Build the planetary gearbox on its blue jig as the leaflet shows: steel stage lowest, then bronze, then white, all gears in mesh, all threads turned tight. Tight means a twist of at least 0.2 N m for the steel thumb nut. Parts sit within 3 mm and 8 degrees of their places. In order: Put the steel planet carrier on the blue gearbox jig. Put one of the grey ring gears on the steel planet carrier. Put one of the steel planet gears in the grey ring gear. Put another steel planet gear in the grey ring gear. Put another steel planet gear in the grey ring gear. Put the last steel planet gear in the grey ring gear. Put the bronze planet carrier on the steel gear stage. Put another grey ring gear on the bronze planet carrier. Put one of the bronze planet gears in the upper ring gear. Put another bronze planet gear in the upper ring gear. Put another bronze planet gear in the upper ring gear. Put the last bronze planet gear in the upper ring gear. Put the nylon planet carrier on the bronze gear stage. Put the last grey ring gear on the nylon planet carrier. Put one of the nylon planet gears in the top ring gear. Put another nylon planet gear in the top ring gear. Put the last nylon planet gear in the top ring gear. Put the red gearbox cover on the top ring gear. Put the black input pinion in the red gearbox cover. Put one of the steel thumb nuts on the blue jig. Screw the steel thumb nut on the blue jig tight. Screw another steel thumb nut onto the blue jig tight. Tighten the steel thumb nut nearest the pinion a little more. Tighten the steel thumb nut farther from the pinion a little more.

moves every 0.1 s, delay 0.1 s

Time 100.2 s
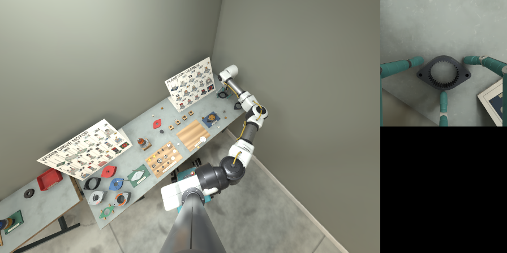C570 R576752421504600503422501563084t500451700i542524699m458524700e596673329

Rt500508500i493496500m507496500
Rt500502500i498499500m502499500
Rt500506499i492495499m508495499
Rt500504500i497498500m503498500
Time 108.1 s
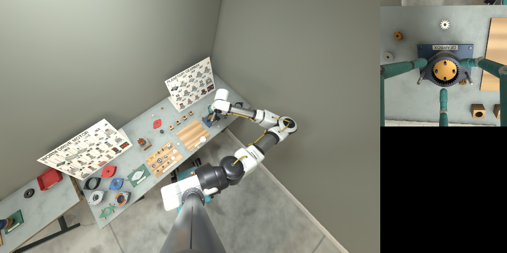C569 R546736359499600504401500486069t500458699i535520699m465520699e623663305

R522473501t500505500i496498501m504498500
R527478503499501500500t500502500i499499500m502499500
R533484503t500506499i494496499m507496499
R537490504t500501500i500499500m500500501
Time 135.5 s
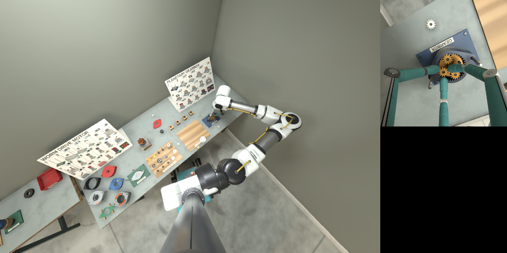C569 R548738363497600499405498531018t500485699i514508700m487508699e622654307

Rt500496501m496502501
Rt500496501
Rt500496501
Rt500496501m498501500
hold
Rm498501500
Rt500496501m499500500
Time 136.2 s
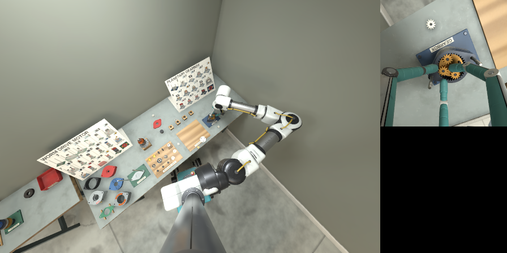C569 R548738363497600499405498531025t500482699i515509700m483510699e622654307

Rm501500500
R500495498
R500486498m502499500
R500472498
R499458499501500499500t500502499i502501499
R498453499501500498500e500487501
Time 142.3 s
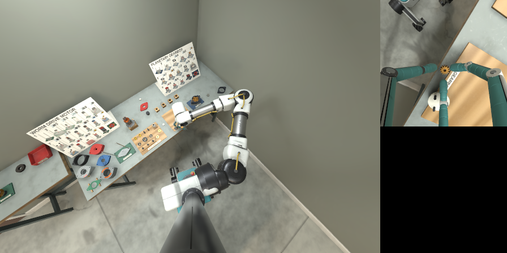C569 R483747340500600500437500578028t500479700i518511700m482510699e572654343

R500514499t500501500i499499500
R499509499t500505499i494496498m505497499
Rt500503500i497498500m502499500
R499501500t500503499i497498499m503499499
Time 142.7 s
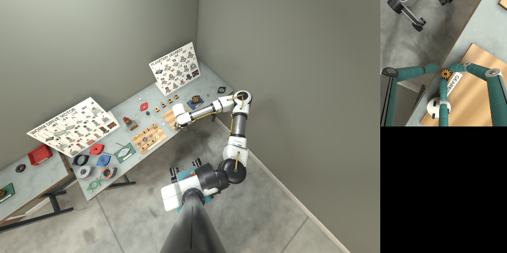C569 R483752340500600500437500578022t500482699i514508699m484509699e572657343

R499500500t500503499i496498499m504498499
Rt500502500i498499500m502499500
Rt500503501i501501501m499501501
R499499499t500503501
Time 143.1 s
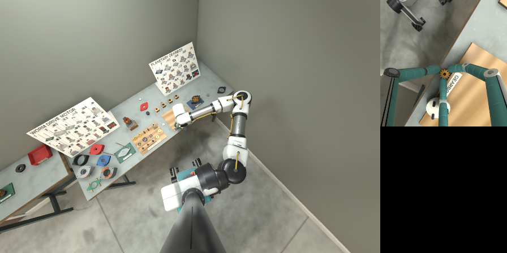C569 R483752341500600500437500578018t500485699i514507699m485508699e572658343

Rt500504500i500501500
Rt500505500
Rt500505500
Rt500501499i496498499m503499499
Rt500503498i493496498m506497498
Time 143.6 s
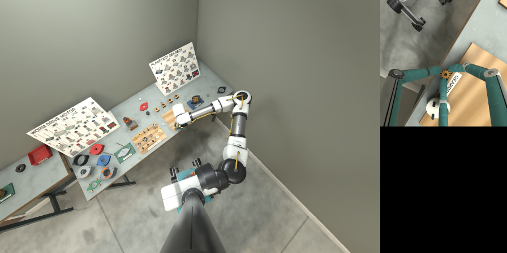C569 R483752341500600500437500578017t500490700i515508700m484508699e571658343

R499499500
Rt500505498i494497498m507497498
Rt500504499
Rt500504499
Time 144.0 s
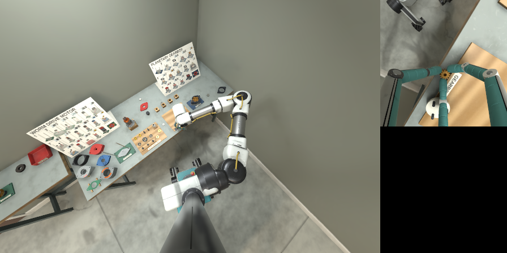C569 R483752341500600500437500578015t500490699i513507699m485508699e571658343

hold
hold
R500493500
R501487503500501500500
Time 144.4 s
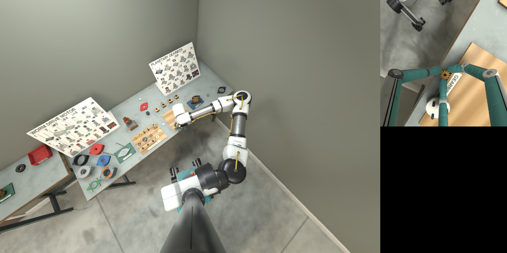C569 R483752341500600500437500578015t500490699i513507699m485508699e571658343

R504478510500502500500e509486497
R508472518500504500500i495499499m506496498e512482496
R512468529501506500500i498499500
R517468539500508500500t500501500m501499500
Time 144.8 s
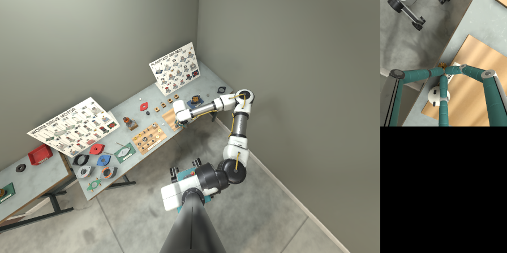C569 R484748344500600500438500579005t500493698i508505698m491505697e573654342

R521468548500509500500t500499501i501500501m498502502
R524469555500510500500t500501501i499499501m500500502
R525470558501510500500t500502501i498499501m501500501
R524473555501509500500t500504501m503498501
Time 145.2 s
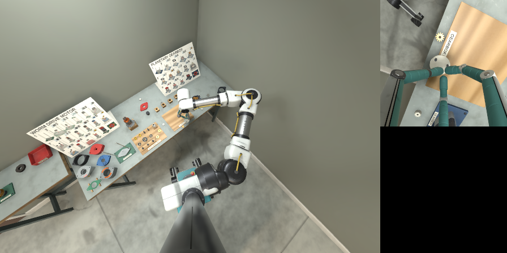C569 R491737360499600500447500585005t500494699i507504699m490506699e579649340

R517481537i496498500m504498500
Rt500503500m504498500
Ri496497500m505497500e501495499
Rm505497500
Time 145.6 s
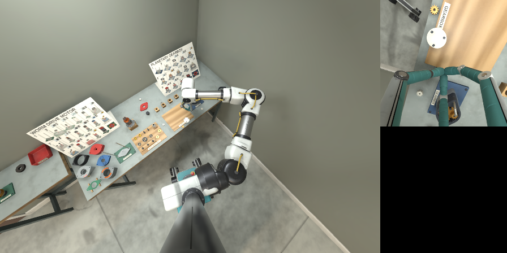C570 R496731372499600500453499588000t500495700i506504700m493504700e582647338

R499498499t500505498i495496498m505497498
Rt500506498i493496497m506497497
hold
Rt500506498i493495497m506496497
R498501494500499500500t500505498i494496497
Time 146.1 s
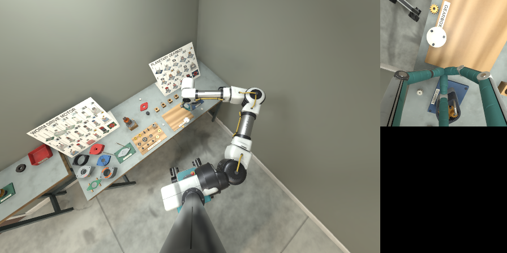C570 R496731372500600501453499588000t500496700i505504700m494504700e581646339

R495504486500498500500t500501498i498498498m503498498
R490510473500495500500t500497499i502500499m499500499
R485516459500493500500t500491500i506503500m494503500
R480521448500491500500t500495500i503501500m497502500
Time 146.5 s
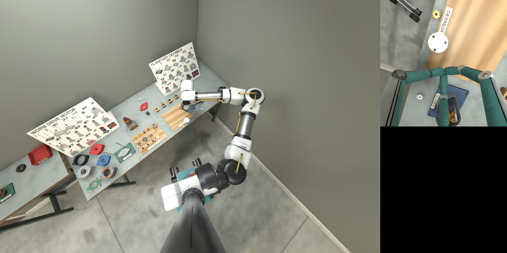C570 R495733369499600501451499587000t500494699i506504700m494503699e581647339

R478524441500490500500t500492500i507504500m493504500
R479525442499490499500t500497500i503502500m497502500e486511506
R481524449499491499500t500492500i508504500m493504500
R485521461499493500500t500494500i506503500m494503500
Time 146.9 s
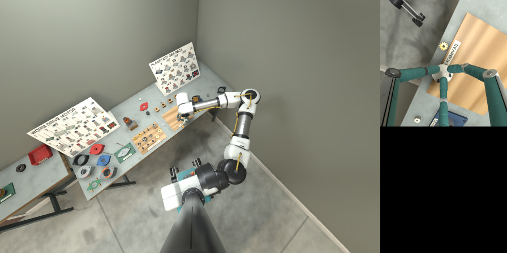C570 R488741351500600501441500581016t500485699i513507700m487507699e578650340

R490518473
R495513484m498501500
R497508492500499500500
hold
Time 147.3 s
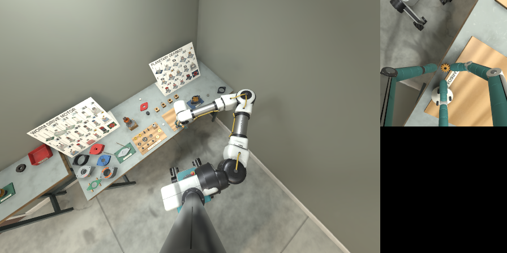C569 R485746343500600500438500578028t500479699i518510700m482510699e574654342

hold
hold
hold
R500505499500498500500
R500512500500497500500
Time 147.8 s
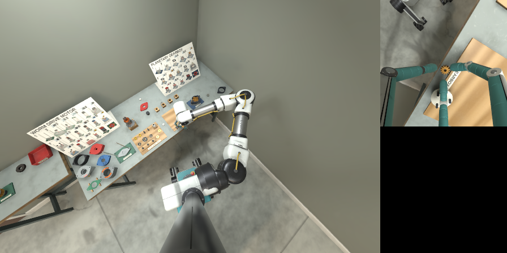C569 R485748342500600500437500578028t500479699i518510700m482510699e574654342

R500515500500497500500
R500514500t500502500i498499500m502499500
R499509499t500504499i494497499m505497499
R499504500t500502500i498499500m501499500
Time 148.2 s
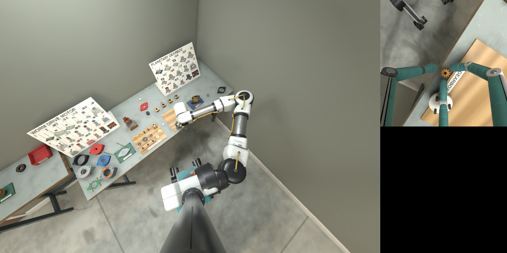C570 R485752342500600500435500576026t500481699i517510700m483510699e574657342

Rt500502499i497499499m502499499
R498500501t500504499i496498499m504498499
hold
Rt500502501i498498501m502499501
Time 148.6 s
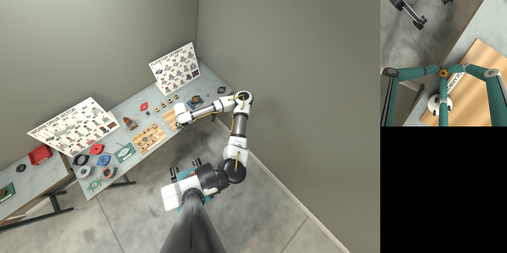C569 R485753343500600500435500576018t500484698i513508699m486507698e573657342

Rt500499500i498499499m501500500
Rt500501499i496498498m503499499
Rt500504499i494497498m505499499
Ri496498499
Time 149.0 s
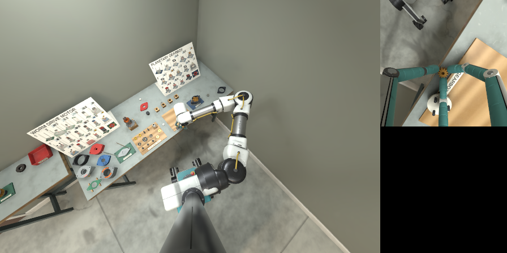C569 R484753343500600500435500576017t500484698i512507698m487507699e573657342

hold
Ri496497499
Rm505498499
Ri495497499
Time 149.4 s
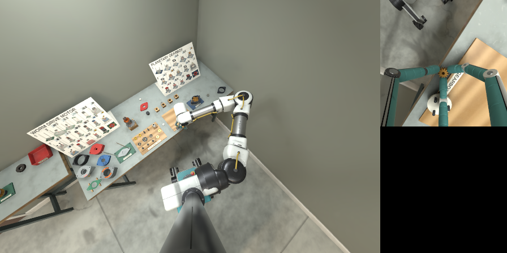C569 R484753343500600500435500576016t500485699i512507699m487507699e573657342

hold
R500498499
R500493500
R501486501500501500500
R502478506500503500500
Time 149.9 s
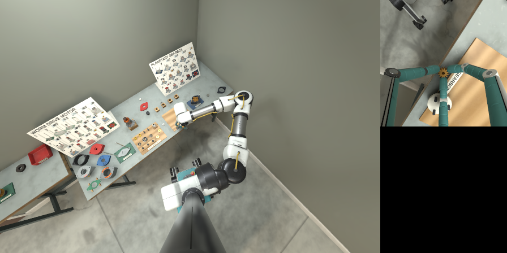C569 R485753343500600500435500576016t500485699i512507699m487507699e573657342

R505473511500506500500e509484497
R508470520500509500500
R510470527500510500500
R513471535500511500500
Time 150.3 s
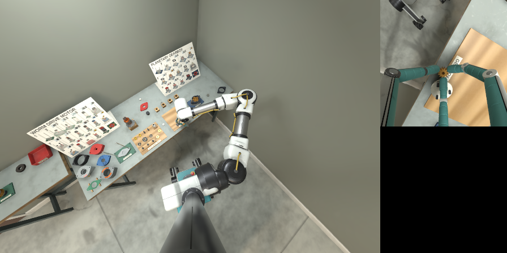C569 R486744347500600500440500580016t500485699i512507699m487507699e575653341

R516474541500512500500
R520475549500514500500
R523476555501515500500
R525476560501516500500e508491496
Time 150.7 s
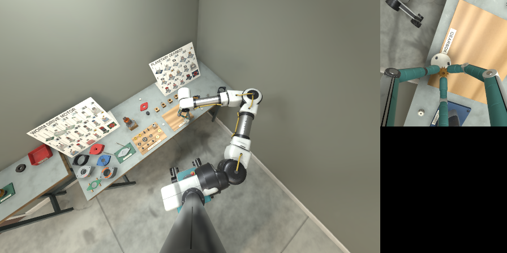C569 R491737358500600499450500586016t500485699i512507699m487507699e580649340

R525477563501517500500e505490497
R525477564501517500500
R525478564501517499500
R524480559500516499500
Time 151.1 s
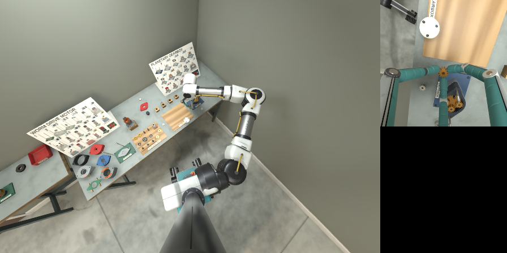C570 R500729381499600500468500595016t500485699i512507699m487507699e582646339

R521485553500515500500
R516495540501512500500
R511506527501509500500
R506519514501506500500
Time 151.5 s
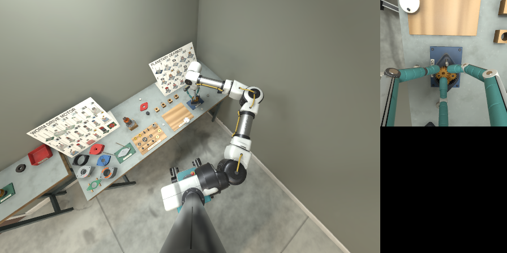C570 R506726397499600499484500599016t500485699i512507699m487507699e579645339

R503528506e497511502
R500529501501502500500
R500524499
R499514498
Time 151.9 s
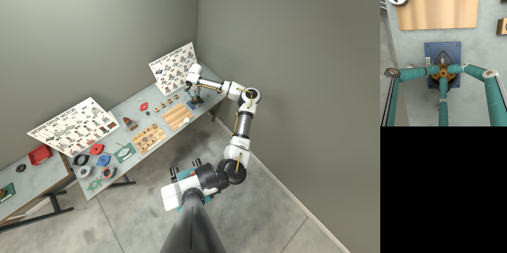C570 R508734400499600500488500599016t500485699i512507699m487507699e577649340

hold
hold
hold
hold
R500501499
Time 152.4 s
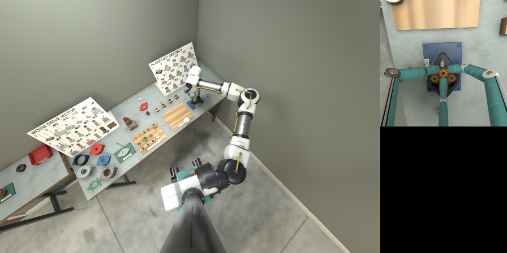C570 R507737400499600500488499599016t500485699i512507699m487507699e577650340

R500502498501500499500
R500503498
R500503498
hold
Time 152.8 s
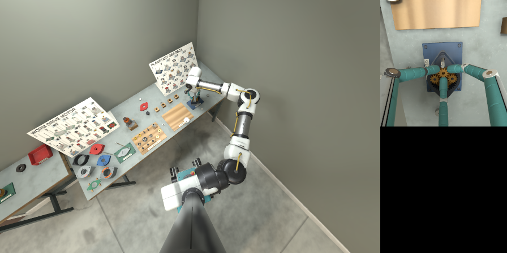C570 R508738400500600501488499599016t500485699i512507699m487507699e577650340

Rt500502500i496498499m503498499
Rt500501500i499499500m501499500
Rt500499500i501500500m499500500
Rt500498500i501501500m499501500
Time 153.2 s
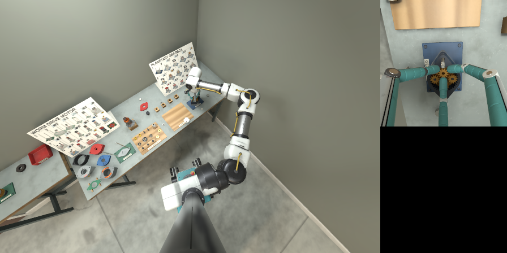C570 R508738400500600501488499599017t500485699i512507699m487507700e578651341

Rt500498500i502501500m499501500
Rt500497500i503502500m498502500
R499500499t500496500
Ri504502501
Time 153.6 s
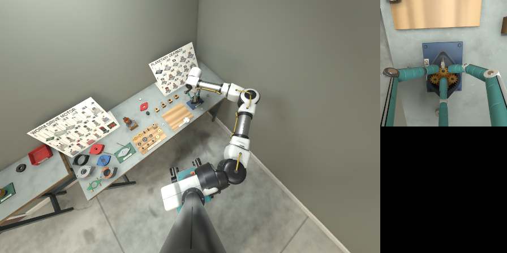C570 R508738400500600501488499599020t500483699i513508699m485508700e578651340

Rt500497501
hold
Ri504502501
hold
Rt500498500
hold
Ri502501501
R499495498
R499486498
R499477498t500501500
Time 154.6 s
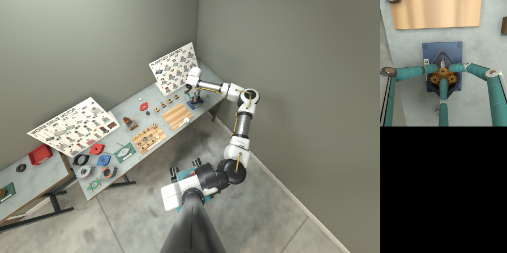C570 R508738400500600501488499599025t500480699i516509699m484509700e577651341

R499470497m499500500
R497474490500498500500t500499501i501501500m498501500
R493483480500495500500
R488495467500490500500t500495501i504502500m495503500
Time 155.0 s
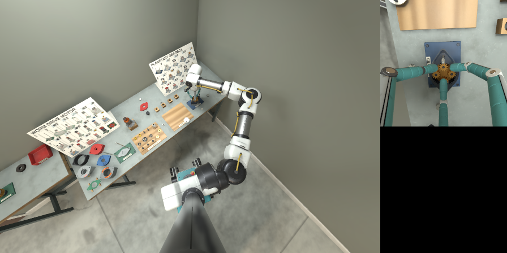C570 R507731399500600501488499599027t500480699i518510700m483509700e578648340

R482506454500486500500t500496500e508499497
R478512444499483500500t500496500
R476516438499482500500t500495500i504503500m496503500
R476517436499481500500
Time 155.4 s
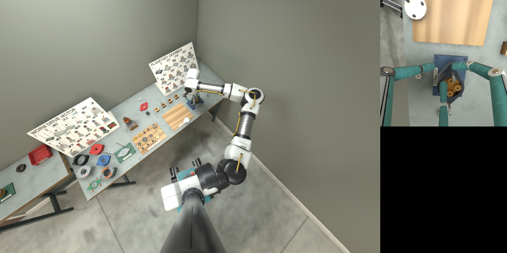C570 R504731390500600502477499597036t500476700i521512700m479512700e581647339

R477519436499481500500t500493500i506504500m494504500
R478519440499482500500t500498500i503501500m497501500
R481518449499484500500t500495500i505503500m495503500
R485516461499488500500e496506502
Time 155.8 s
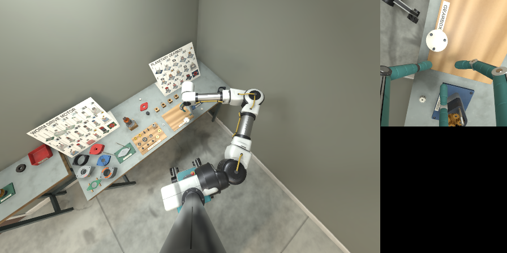C570 R495737368500600501456499590050t500468700i527516700m473516700e581649339

R490515473
R494512484499496500500
hold
R499503496
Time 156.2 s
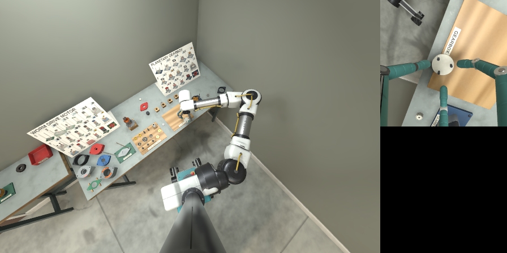C569 R492742358500600500447500585056t500465700i530518700m470517700e580651340

hold
hold
hold
R500507499
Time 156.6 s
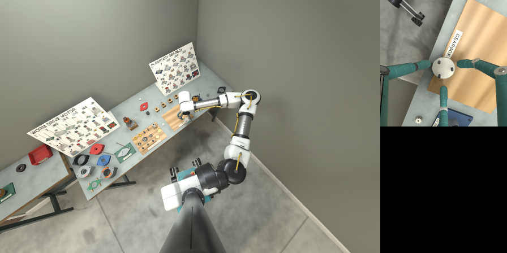C570 R491744357500600500446500584056t500465700i530518700m470518700e579652340

R500514499
R500519499
R499518499
R499512499
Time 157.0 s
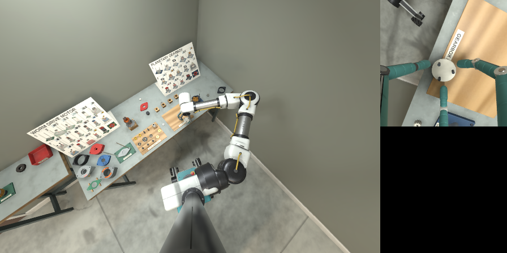C570 R492748357500600499446501584056t500465700i530518700m470518700e579654340

hold
hold
hold
hold
Rt500504500i497498500m503498500
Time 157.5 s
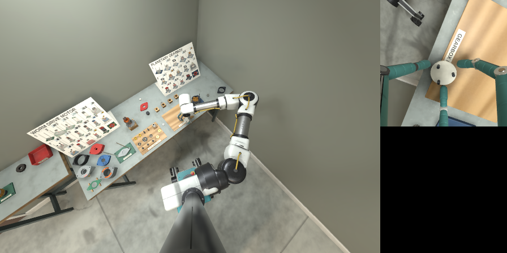C570 R492751357500600500446500584056t500465700i530518700m470518700e579656340

Rt500506500i495497500m505497500
Rt500506500
Rt500506500i495497500m505497500
Rt500502499i494497499m501499499
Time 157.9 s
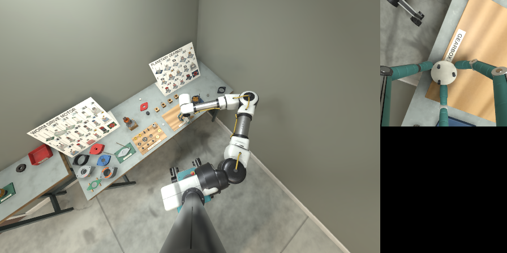C570 R492751357500600500446500584047t500471700i526515700m474515700e579656340

Rt500504498i494496498m506497498
Rt500506498i491495497m509495497
Ri493496498
hold
Rm508496498
